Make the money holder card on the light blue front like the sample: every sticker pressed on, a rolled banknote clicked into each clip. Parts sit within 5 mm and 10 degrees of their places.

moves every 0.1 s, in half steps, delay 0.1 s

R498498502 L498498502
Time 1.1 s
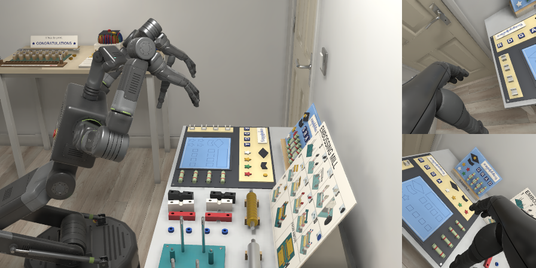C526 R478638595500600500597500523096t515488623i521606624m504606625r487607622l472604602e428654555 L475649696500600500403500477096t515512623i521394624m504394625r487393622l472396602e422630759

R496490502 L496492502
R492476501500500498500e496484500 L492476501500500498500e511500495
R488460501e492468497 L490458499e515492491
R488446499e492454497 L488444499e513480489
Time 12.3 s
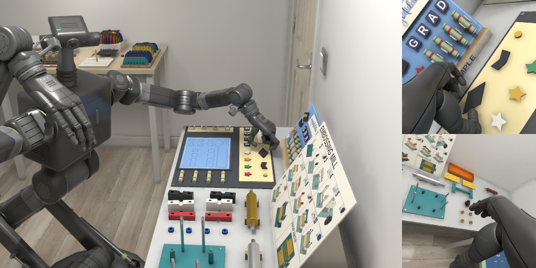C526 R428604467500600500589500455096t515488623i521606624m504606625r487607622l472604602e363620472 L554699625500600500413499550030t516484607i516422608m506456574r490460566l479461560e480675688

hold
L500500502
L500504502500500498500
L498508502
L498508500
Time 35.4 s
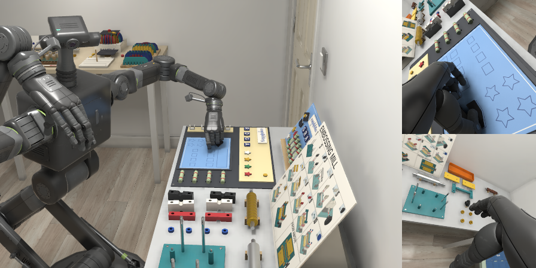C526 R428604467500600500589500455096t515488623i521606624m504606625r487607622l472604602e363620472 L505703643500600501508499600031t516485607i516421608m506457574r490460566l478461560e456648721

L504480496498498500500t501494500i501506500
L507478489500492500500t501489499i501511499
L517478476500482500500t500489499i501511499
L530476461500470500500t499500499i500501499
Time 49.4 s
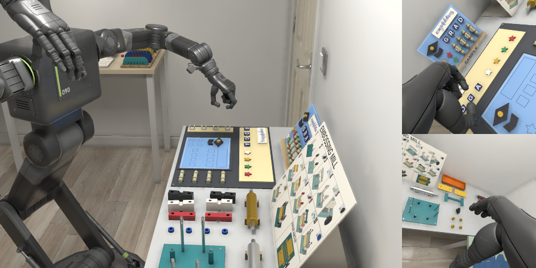C526 R428566467500600500589500455096t515488623i521606624m504606625r487607622l472604602e362582476 L518666648500600500413500550013t517473607i517433608m507456574r490460566l479461559e450614723

hold
L500498498t500501499i500499500
L505506494500504500500t500504500i500496500
L513516487500506500500
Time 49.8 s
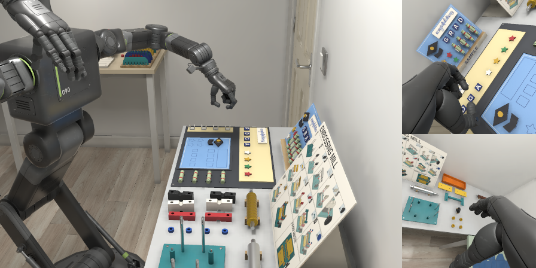C526 R428566468499600500589501455096t515488623i521606624m504606625r487607622l472604602e363582476 L518667647500600500414500551015t517474606i517432608m507456574r490460566l479461559e450615723

L525534476500512500500
L536552465500516500500
L545568454500522500500
L551576449500524498500
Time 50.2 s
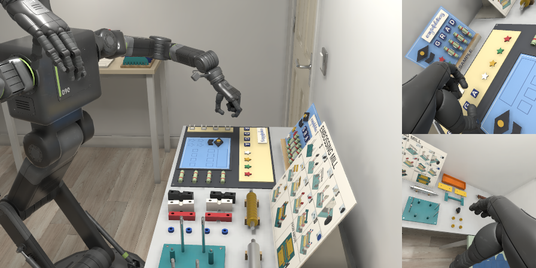C526 R428566468499600500589501455096t515488623i521606624m504606625r487607622l472604602e363582476 L523674642499600500418500558019t517477607i517429608m506456574r490460566l479461559e453625718

L552582445500524498500
L552582445500524498500
L549574449500524498500
L543560456500520498500
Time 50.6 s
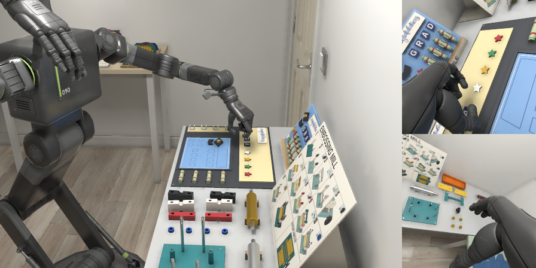C526 R428566467499600500589501455096t515488623i521606624m504606625r487607622l472604602e363582476 L535692630500600500431500572019t517477607i517429608m506456574r490460566l479461559e461643701

L531544469500514498500
L520530482500510498500
L509514493
hold
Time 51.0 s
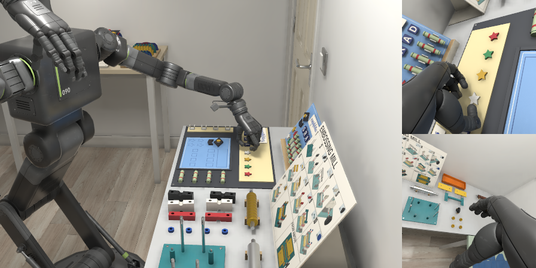C526 R428566467499600500589501455096t515488623i521606624m504606625r487607622l472604602e363582476 L540699625500600500437500578019t517477607i517429608m506456574r490460566l479461559e465647693

hold
hold
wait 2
L498496502
L498496504
